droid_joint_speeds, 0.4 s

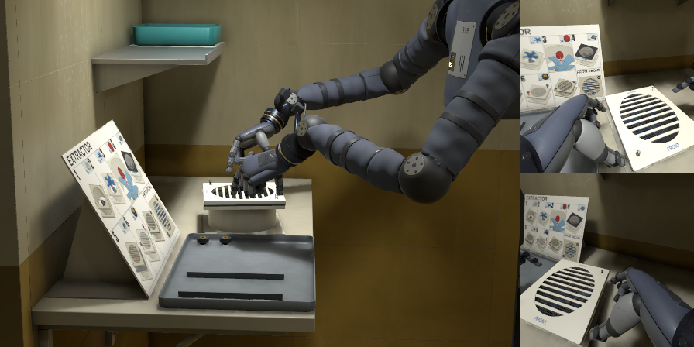R joints 14 61 -28 92 88 -36 13, 536 -325 113, 2 58 -82, 100 -3 1, 61, tips 15 -5 124, 15 99 125, 6 44 74, -10 40 66, -22 39 59. L joints 37 15 -60 94 18 -55 77, 540 -91 113, 0 -57 -82, -100 1 -1, 60, tips 15 4 125, 15 -98 125, 6 -44 74, -10 -40 66, -22 -39 59. Torso joints 779. Camera 710 1782 563, -9 -97 -21, -100 9 1

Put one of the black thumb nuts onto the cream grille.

[0.03, 0.10, 0.04, 0.11, -0.01, -0.06, 0.13, 0.37, 0.000, 0.000, 0.000, 0.000, 0.000, 0.000, 0.000, 0.000, 0.000, 0.000, 0.000, 0.000, 0.000, 0.000, 0.000, 0.06, 0.03, 0.04, 0.13, 0.07, -0.12, 0.01, 0.38, 0.000, 0.000, 0.000, 0.000, 0.000, 0.000, 0.000, 0.000, 0.000, 0.000, 0.000, 0.000, 0.000, 0.000, 0.000, -0.001]
